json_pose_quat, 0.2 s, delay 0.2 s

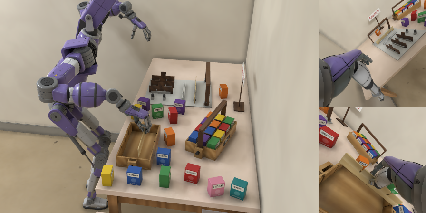R 372 -519 105, 17 -15 -97, 97 -15 19, 0, tips 16 44 123, 24 57 126, 2 57 127, -10 40 66. L 343 362 225, 0 0 -100, -92 39 0, 96, tips 15 12 123, 21 -106 124, 4 -106 125, -13 -107 122. Base. Camera 403 -1853 1064, 3 85 -53, 100 -3 0
{"right": {"position": [0.372, -0.519, 0.105], "rotation": [0.114, 0.757, 0.643, 0.014], "gripper": 0.000, "thumb": [0.016, 0.044, 0.123], "index": [0.024, 0.057, 0.126], "middle": [0.002, 0.057, 0.127], "ring": [-0.010, 0.040, 0.066]}, "left": {"position": [0.343, 0.362, 0.225], "rotation": [0.000, -0.553, 0.833, 0.002], "gripper": 0.096, "thumb": [0.015, 0.012, 0.123], "index": [0.021, -0.106, 0.124], "middle": [0.004, -0.106, 0.125], "ring": [-0.013, -0.107, 0.122]}, "base": [0.000, 0.000, 0.000]}

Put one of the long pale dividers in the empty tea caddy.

{"right": {"position": [0.371, -0.519, 0.096], "rotation": [0.111, 0.757, 0.644, 0.011], "thumb": [0.018, 0.057, 0.118], "index": [0.021, 0.045, 0.121], "middle": [0.003, 0.050, 0.123]}}
